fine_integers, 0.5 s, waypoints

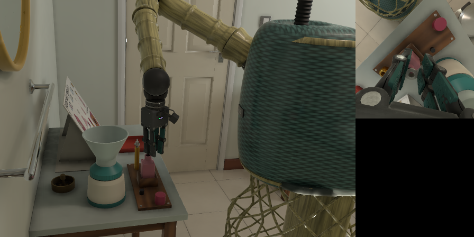R 475 -28 161, 0 0 -100, 75 66 0, 23. Camera 527 1056 678, -11 -93 -35, -99 9 6
47529,-2761,16096,-12964,-28582,63,2255

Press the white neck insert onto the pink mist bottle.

47528,-4152,16397,-9703,-29896,143,43
